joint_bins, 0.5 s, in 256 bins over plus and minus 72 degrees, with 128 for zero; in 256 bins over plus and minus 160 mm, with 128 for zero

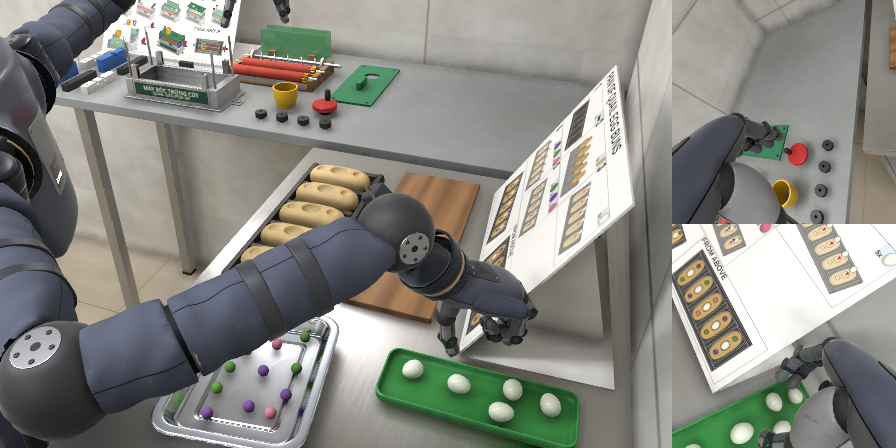R joints 84 75 -73 85 80 -60 11, 600 -490 89, 8 1 -100, 100 0 8, 50, tips 15 14 124, 24 79 125, 7 80 125, -10 40 66, -22 39 60. L joints 105 60 -65 109 82 -99 46, 500 280 254, 0 0 -100, -100 0 0, 96, tips 15 12 123, 21 -106 124, 4 -106 125, -13 -107 122, -28 -104 102. Torso joints 629. Camera 291 -941 605, 24 79 -56, 96 -30 -1

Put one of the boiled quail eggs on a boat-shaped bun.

127 114 123 101 112 142 142 133 128 128 128 128 128 128 128 128 128 128 128 128 128 128 128 128 128 128 128 128 128 128 255 128 128 128 128 128 128 128 128 128 128 128 128 128 128 128 128
